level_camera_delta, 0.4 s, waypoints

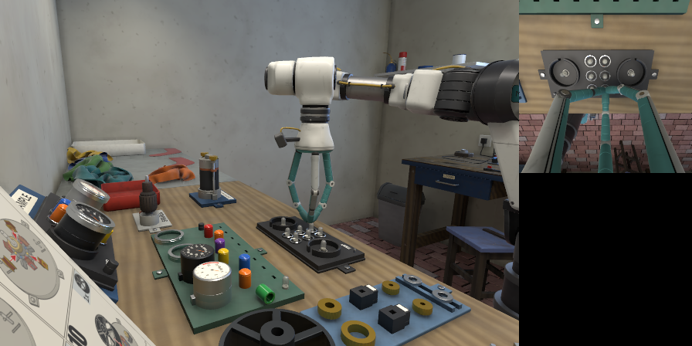R 112 227 645, 0 100 0, 4 0 100, 0, tips 0 -5 199, 5 2 200, -4 3 200. Camera 1126, 0 20 98, 100 -1 0

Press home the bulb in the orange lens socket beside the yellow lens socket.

R505529503500500500500t500506498i491495496m509495497
